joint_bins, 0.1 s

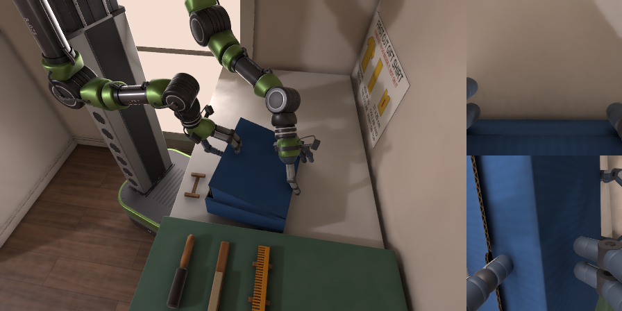R joints -12 -10 114 5 -98 -2, 495 -110 127, 68 25 -69, 68 12 72, 50, tips 0 -35 146, 12 32 147, -12 32 147. L joints -23 32 51 31 -45 93, 711 -49 77, 46 8 -88, 11 -99 -4, 107, tips 0 62 146, 12 -62 147, -12 -62 147. Torso joints 719. Base. Camera 773 -562 730, -33 56 -76, 87 49 -2

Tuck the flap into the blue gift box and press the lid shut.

128 128 127 128 128 128 98 128 128 128 128 128 128 128 128 128 128 128 128 128 128 128 219 128 128 128 128 128 128 128 128 128 128 128 128 128
